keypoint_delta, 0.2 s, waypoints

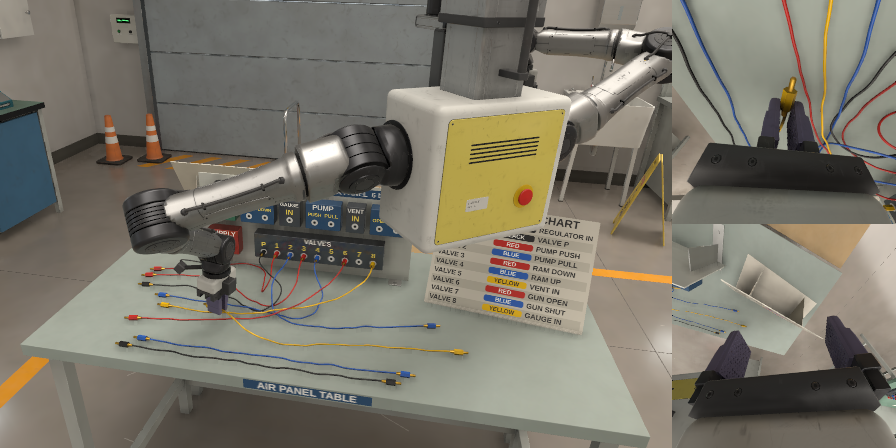R 500 302 1432, 0 100 0, 91 0 42, 94. L -285 762 1103, -6 100 2, 43 0 91, 13. Base. Camera 828, 1 43 90, 100 -3 0

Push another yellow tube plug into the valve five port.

R500500499 L573487537503500490504500521 B500500500
